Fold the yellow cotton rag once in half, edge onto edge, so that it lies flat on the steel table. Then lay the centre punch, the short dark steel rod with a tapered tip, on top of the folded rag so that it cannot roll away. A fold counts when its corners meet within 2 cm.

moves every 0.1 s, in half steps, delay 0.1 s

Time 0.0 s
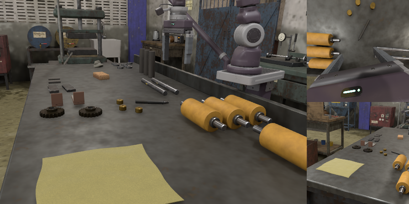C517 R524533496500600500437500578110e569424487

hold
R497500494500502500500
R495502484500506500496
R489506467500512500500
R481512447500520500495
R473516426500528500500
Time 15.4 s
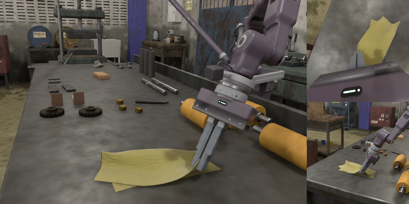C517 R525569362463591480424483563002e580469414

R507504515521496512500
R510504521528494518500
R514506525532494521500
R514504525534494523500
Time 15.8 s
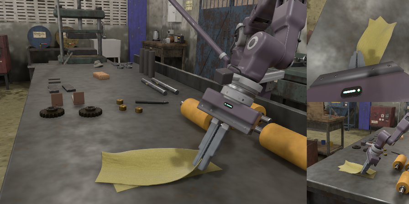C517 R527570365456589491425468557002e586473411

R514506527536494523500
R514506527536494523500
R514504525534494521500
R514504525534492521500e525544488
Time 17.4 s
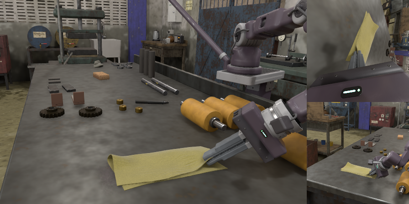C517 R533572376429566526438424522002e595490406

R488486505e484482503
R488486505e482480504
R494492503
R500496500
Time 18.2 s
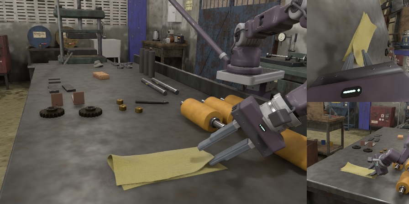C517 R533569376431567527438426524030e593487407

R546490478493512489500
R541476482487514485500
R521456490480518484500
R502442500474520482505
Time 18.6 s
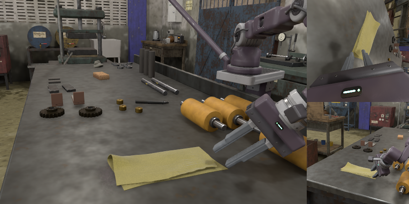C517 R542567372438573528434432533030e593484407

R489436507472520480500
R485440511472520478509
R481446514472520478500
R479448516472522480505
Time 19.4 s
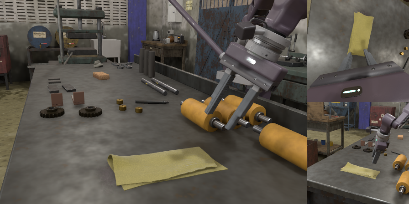C517 R536546376464593510435468569044e580455422

R494486505491506495500
R500494502498502498503
R500500500
R500500498500500500500
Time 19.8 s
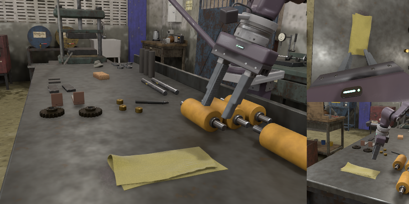C517 R535543377468595506437474573044e579452424

hold
hold
hold
hold
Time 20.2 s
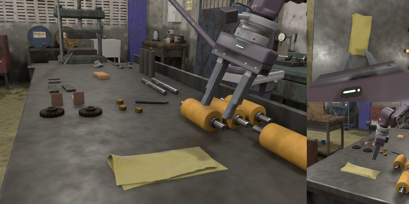C517 R535543377468595506437474573047e578452424

R496506500500494498500
R494512499501488494500
R488522499501478490500
R484530497503470486500
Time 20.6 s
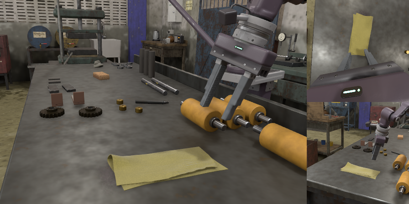C517 R535545377470595505433475570047e576453425

R482534498502464482500
R480534496502464482503
R479536494502464482500
R480538496502464482500
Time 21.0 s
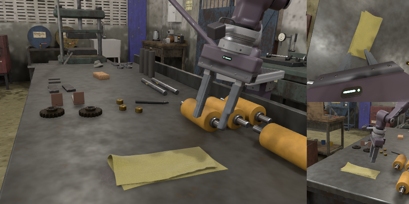C517 R531551376480598501417482552047e566456425

R482536496502462480500
R482538496500462480500
R480542496500462482500
R480550496501466484500
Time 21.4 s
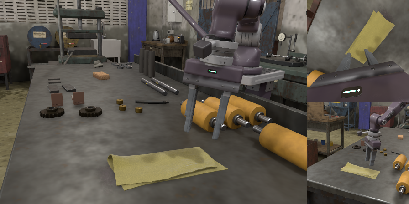C517 R528558375492600499405493530050e555462425

R484562497503472486500
R490568497501480490500
R496558498499488494500
R498540498
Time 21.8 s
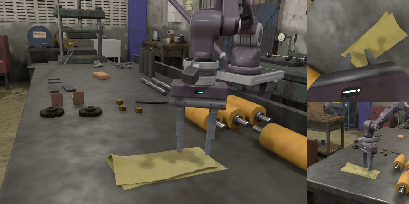C517 R525570375501600500401501514050e547472424

R500520500500498500500
R500508500
hold
hold
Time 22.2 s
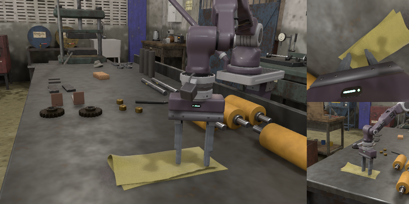C517 R525573375501600500401501512050e547474423

hold
R500504500
R500508500500502500500
R500510500
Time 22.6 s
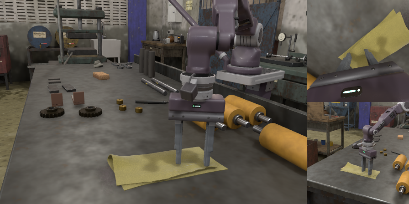C517 R525574375501600500401501512050e547474423

R500508500
R500508500
R500508500
R500510500
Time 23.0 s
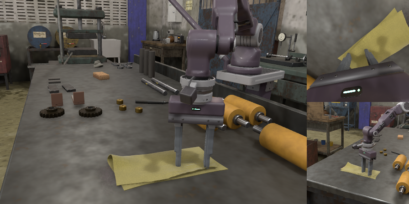C517 R525575375501600500401501513050e547475422

R500500500
hold
hold
hold
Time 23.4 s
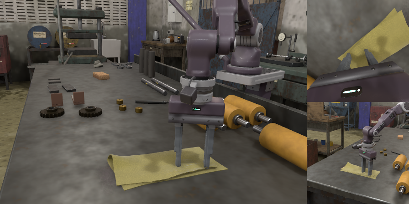C517 R525575375501600500401501513050e547475422

hold
hold
R500502500
R500504500500500500512
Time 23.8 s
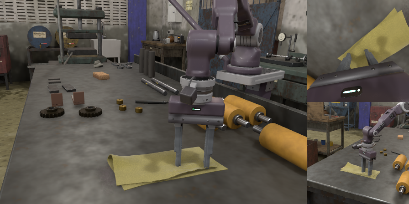C517 R525575375501600500401501513050e547475422

R504504500
R508504499500500500522
R514504499
R516504499500500500532
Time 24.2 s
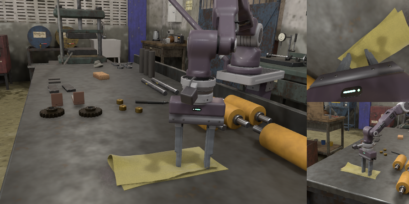C517 R525575374501600500401501513054e548474422

R514504499
R514504499500500500510
R516504499500500498500
R516504499500500498510
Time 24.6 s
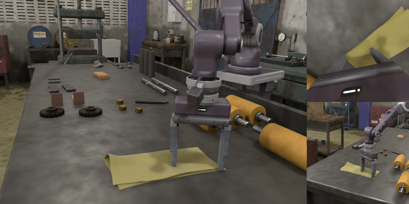C517 R528575374500600500401500513092e549473422

R516504499
R514504499
hold
R508500499
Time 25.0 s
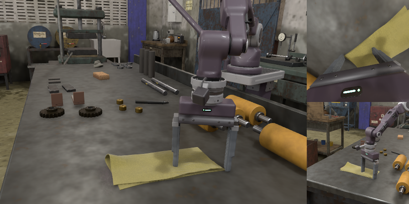C517 R530575374500600500401500513102e551472421

R504484500
R504468500
R500468500
hold
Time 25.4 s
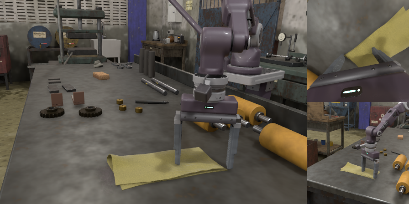C517 R531572374501600500401501513102e551470423

hold
hold
R500490500
R496478500500502500496
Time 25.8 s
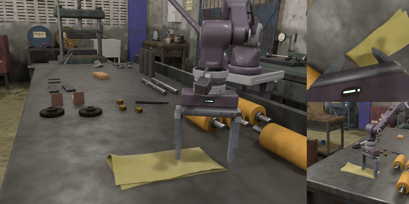C517 R531571374501600500401501513102e551470423

R482464498496510502500
R465458495492520505491
R451468494491530509500
R441484493489534509485
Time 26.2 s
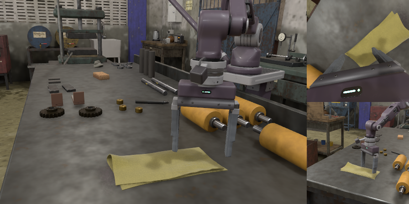C517 R527564373499600497402500521093e551466425

R437496494487538509500
R435498494487538509495
R435498492487538511500
R435498492487538511495
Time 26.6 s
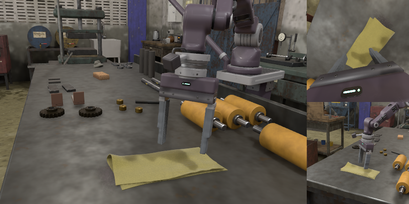C517 R515563372492599490410497544082e549466426

R437498492487538511500
R437498492487538511494
R437498492487536511500
R435500494487538511495
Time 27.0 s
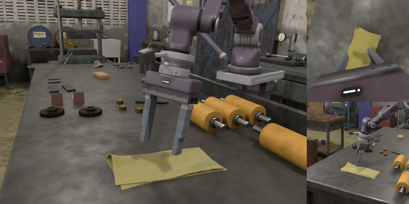C517 R503563371482597485424496565071e549469424

R435498494487538511500
R435500494487538511494
R435504492487536509500
R439512491487536509500
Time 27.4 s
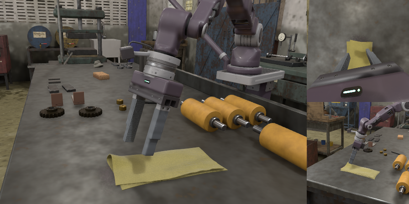C517 R491562369472594483442498582060e548473422

R447532493489532509500
R459548496493524509500
R476550498496514504500
R490538499498506502497
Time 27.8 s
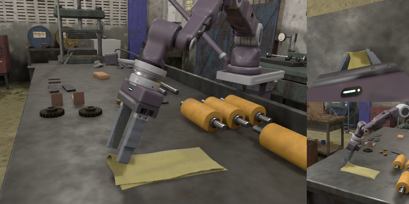C517 R482569368464592483459501591060e547483419

R498520500
R500508500
hold
hold
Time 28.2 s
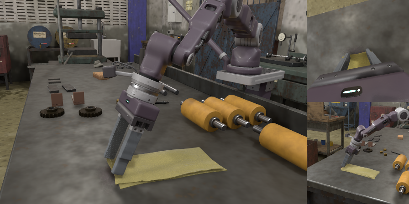C517 R481572368463592483460501592057e547485419

hold
hold
hold
R500502500
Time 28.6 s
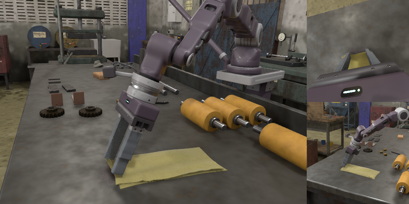C517 R481572368463592483460501592057e547485419

R500506500
R500510500
R500510500
R500508500
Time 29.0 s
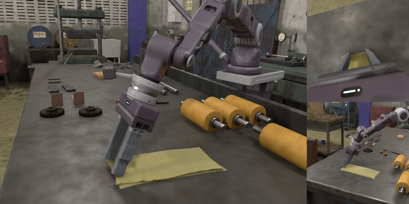C517 R481574368463592483460501592057e546486419

R500508500498500502500
R500510500
R500500500500500500500
hold
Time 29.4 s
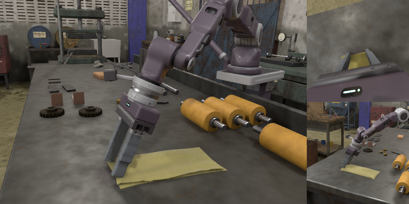C517 R481574368462591483460501592057e547485418

hold
hold
hold
hold
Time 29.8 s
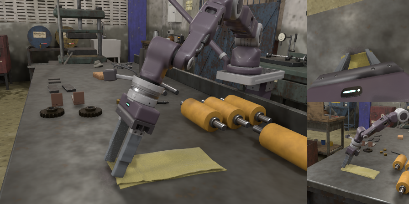C517 R481574368463591483460501592057e547486418

R500502500
R500504498500500500512
R501504494
R505504490500500500523
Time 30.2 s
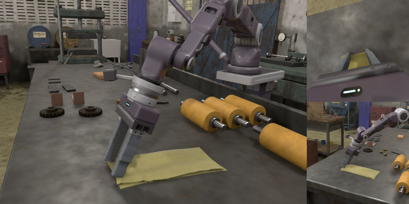C517 R481574368463591483460501592057e547486418

R507504487
R507504487500500500524
R507504485
R507504485500500500511
